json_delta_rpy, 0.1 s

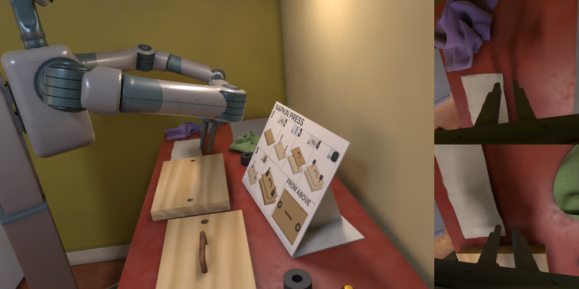R 561 23 48, -27 16 -95, 57 -77 -29, 24. L 680 219 47, -30 19 -94, 80 -48 -35, 24. Base. Camera -57 -1135 565, 47 81 -36, 83 -54 -14

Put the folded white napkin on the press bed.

{}
